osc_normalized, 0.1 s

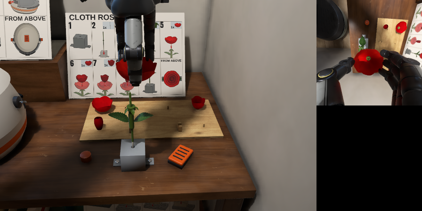R 723 -13 267, 4 1 -100, 96 29 4, 80, tips 0 -54 176, 30 38 178, 0 49 178, -30 40 178. Base. Camera 257 -170 482, 81 19 -55, 23 -97 1

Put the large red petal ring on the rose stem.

[-0.051, 0.008, -0.020, 0.000, 0.000, 0.000, 0.15, 0.000, 0.000, 0.000, 0.000, 0.000, 0.000, 0.000, 0.000, 0.000, 0.000, 0.000, 0.000, 0.000, 0.000, 0.000]
